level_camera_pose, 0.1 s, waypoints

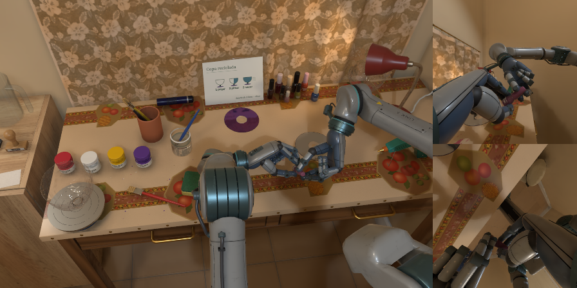R 213 768 555, -87 35 -35, 49 69 -54, 8, tips 14 34 122, 24 58 122, 6 57 123, -8 29 64, -17 31 57. L 200 786 584, 85 47 -24, -52 66 -54, 12, tips 15 -32 122, 23 -58 122, 7 -60 122, -8 -29 65, -17 -31 57. Camera 1654, -1 76 65, 100 2 0
R553692389413535465549569446008t500500500i500500500m500500500r500500500l500500500 L550697396585547476448566446012t500500500i500500500m500500500r500500500l500500500

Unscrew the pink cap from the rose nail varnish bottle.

R553692389413535465549569446000t500506498i500498499m500497498r499500499l501500501 L550697396585547476448567446000t501484494i499508498m499507497r500500499l501500501
